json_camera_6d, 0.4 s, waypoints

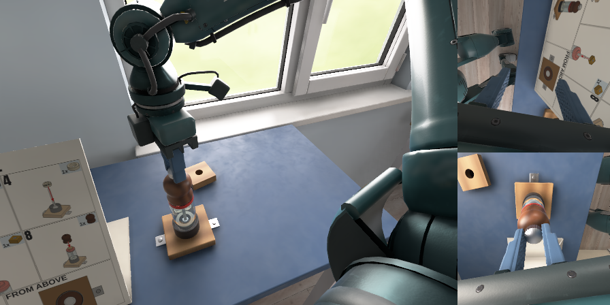R -92 29 381, 0 77 64, 57 53 -63, 24. L -287 174 232, 1 77 64, -30 -61 74, 66. Base. Head -35 40. Camera 466, 0 -77 -64
{"right": {"position": [-0.092, 0.029, 0.381], "rotation": [0.824, -0.362, 0.436, 0.567, 0.527, -0.634], "gripper": 0.024}, "left": {"position": [-0.287, 0.174, 0.232], "rotation": [-0.955, 0.193, -0.225, -0.296, -0.606, 0.738], "gripper": 0.066}, "base": [0.000, 0.000, 0.000], "head": [-0.605, 0.695]}

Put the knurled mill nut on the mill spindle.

{"right": {"position": [-0.092, 0.028, 0.382], "rotation": [0.822, -0.364, 0.439, 0.570, 0.525, -0.632], "gripper": 0.039}, "left": {"position": [-0.287, 0.174, 0.232], "rotation": [-0.955, 0.193, -0.225, -0.296, -0.606, 0.738], "gripper": 0.066}, "base": [0.000, 0.000, 0.000], "head": [-0.604, 0.695]}
